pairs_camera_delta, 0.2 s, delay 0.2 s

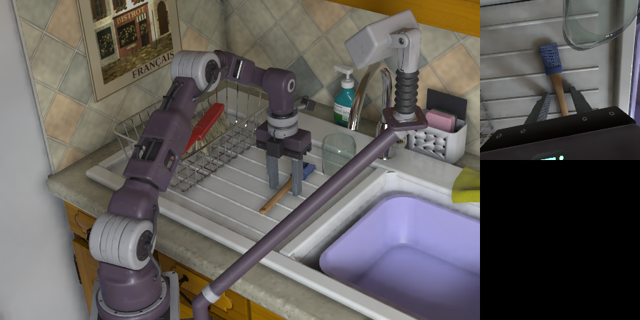R 101 57 1766, 7 84 54, 83 25 -49, 48. Camera 1932, -6 -84 -54

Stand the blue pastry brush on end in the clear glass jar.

position x=+0 y=+0 z=+0 grip=-47
